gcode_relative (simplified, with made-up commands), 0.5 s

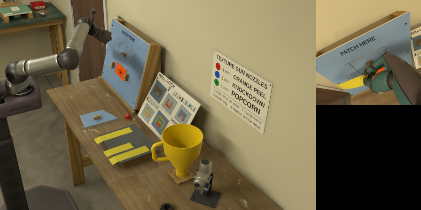R 610 149 421, 26 76 -60, 83 -49 -26, 0, tips 15 40 124, 24 51 125, 7 52 123, -10 43 56, -22 42 51. Base. Camera -215 -1934 1334, 42 74 -53, 87 -49 1

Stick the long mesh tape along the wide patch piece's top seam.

G91 G1 X71.1 Y-28.7 Z-23.8 A-0.8 B-1.1 C-2.9 S0.0
